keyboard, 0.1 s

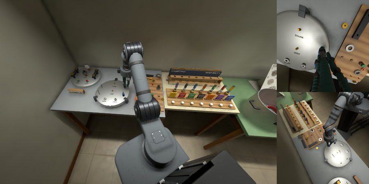R -116 729 671, -13 99 0, 56 7 83, 24. Base. Head -28 51. Camera 832, 0 78 63, 100 0 0

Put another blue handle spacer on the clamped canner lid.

> f7 x9
